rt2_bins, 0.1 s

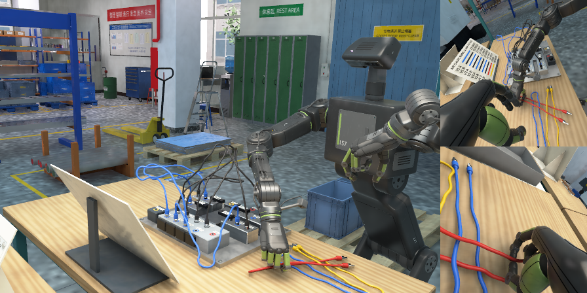R 508 137 12, -1 0 -100, 41 91 0, 0, tips 18 37 106, 23 51 108, 7 45 63, -10 42 56, -22 41 51. L 384 298 325, -19 -14 -97, -58 82 -1, 35, tips 15 -22 124, 24 -72 126, 6 -72 125, -10 -40 66, -22 -39 59. Base. Camera 1182 950 612, -49 -84 -23, -87 49 3

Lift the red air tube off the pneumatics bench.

0 134 127 133 130 127 128 255 128 128 128 128 128 128 128 128 128 128 128 128 128 128 128 128 128 128 128 128 128 160 128 128 128 128 128 128 128 128 128 128 128 128 128 128 128 128 128 128
